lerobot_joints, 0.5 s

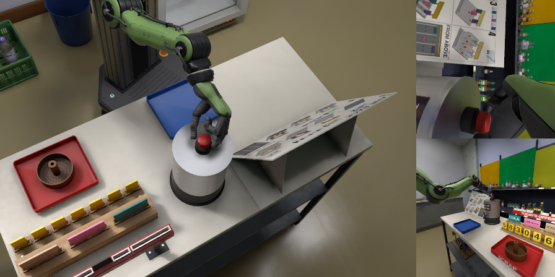R joints 29 27 85 -61 -35, 650 -453 1112, 22 -73 -64, 96 28 0, 23, tips 15 20 124, 15 74 125, 6 43 74, -10 40 66. Torso joints 863. Base. Camera 918 -890 2058, -24 41 -88, 76 64 9
{"j1.pos": 28.8, "j2.pos": 27.1, "j3.pos": 85.1, "j4.pos": -60.6, "j5.pos": -35.3, "grip.pos": 24, "thumb_x.pos": 15.1, "thumb_y.pos": 20.1, "thumb_z.pos": 124.2, "index_x.pos": 14.9, "index_y.pos": 73.7, "index_z.pos": 125.4, "middle_x.pos": 6.4, "middle_y.pos": 43.4, "middle_z.pos": 74.2, "ring_x.pos": -10.2, "ring_y.pos": 40.3, "ring_z.pos": 65.8, "t1.pos": 863.3, "forward.pos": 0.0, "left.pos": 0.0, "turn_left.pos": 0.0}

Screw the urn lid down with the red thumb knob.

{"j1.pos": 28.8, "j2.pos": 27.2, "j3.pos": 85.1, "j4.pos": -60.8, "j5.pos": -35.0, "grip.pos": 15, "thumb_x.pos": 15.2, "thumb_y.pos": 26.9, "thumb_z.pos": 124.2, "index_x.pos": 14.9, "index_y.pos": 69.6, "index_z.pos": 125.6, "middle_x.pos": 6.4, "middle_y.pos": 43.7, "middle_z.pos": 73.8, "ring_x.pos": -10.3, "ring_y.pos": 40.5, "ring_z.pos": 65.5, "t1.pos": 863.3, "forward.pos": 0.0, "left.pos": 0.0, "turn_left.pos": 0.0}
